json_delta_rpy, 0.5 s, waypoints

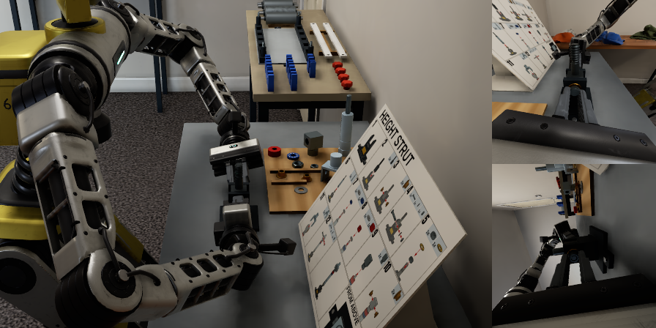R 322 -51 59, 1 100 -7, 11 -7 -99, 18. L 324 36 55, 4 -97 -22, -97 1 -23, 16. Base. Camera 308 -1038 669, 3 89 -46, 100 -3 0

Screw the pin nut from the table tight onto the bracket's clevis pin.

{"right": {"position": {"x": -0.5, "y": -0.9, "z": -0.4}, "rotation": {"roll": 0.2, "pitch": 20.8, "yaw": -1.6}, "grip": 0.12}, "left": {"position": {"x": 1.0, "y": -1.3, "z": 0.2}, "rotation": {"roll": -0.3, "pitch": -16.5, "yaw": 0.3}, "grip": 0.00}}
